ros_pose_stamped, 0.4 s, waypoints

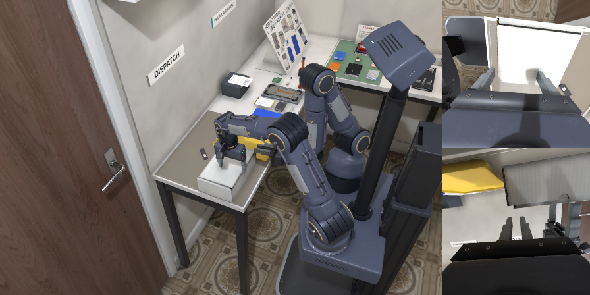R 396 -82 110, 98 -9 -18, 10 99 3, 16. L 467 34 93, -5 0 -100, 100 -6 -5, 91. Base. Camera 60 906 1137, 33 -64 -70, -92 -39 -7
right_pose: {position: {x: 0.3964, y: -0.0820, z: 0.1100}, orientation: {x: 0.048, y: 0.765, z: -0.019, w: 0.642}}
right_gripper: {position: 0.0163}
left_pose: {position: {x: 0.4666, y: 0.0339, z: 0.0930}, orientation: {x: -0.729, y: -0.684, z: 0.016, w: 0.018}}
left_gripper: {position: 0.0913}
base: {forward: 0.0000, left: 0.0000, turn_left: 0.000}

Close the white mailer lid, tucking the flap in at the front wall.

right_pose: {position: {x: 0.3959, y: -0.0842, z: 0.1174}, orientation: {x: 0.055, y: 0.766, z: -0.015, w: 0.640}}
left_pose: {position: {x: 0.4665, y: 0.0344, z: 0.0966}, orientation: {x: -0.728, y: -0.684, z: 0.023, w: 0.026}}
base: {forward: 0.0001, left: 0.0001, turn_left: 0.000}
